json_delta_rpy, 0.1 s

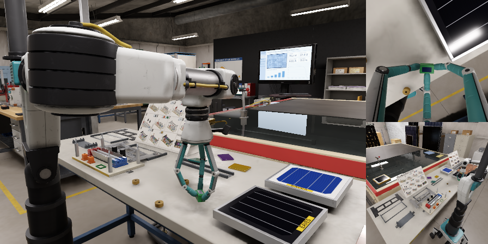R 312 -439 64, 0 0 -100, -80 -59 0, 24, tips 0 -24 199, 19 12 199, -7 4 195. Base. Camera -93 -925 374, 59 79 -18, 80 -60 -2

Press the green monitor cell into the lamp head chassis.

{"arm": {"grip": 0.05}}
